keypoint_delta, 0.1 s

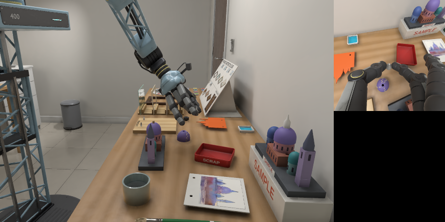R 105 270 888, 63 71 -30, -39 -4 -92, 11, tips 0 -19 176, 30 98 175, 0 15 178, -30 98 175. Base. Camera 410, 0 30 96, 100 1 0

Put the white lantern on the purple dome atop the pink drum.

R448492488494500484501501505t500505499i500498501m500492497r500499500 B500500500
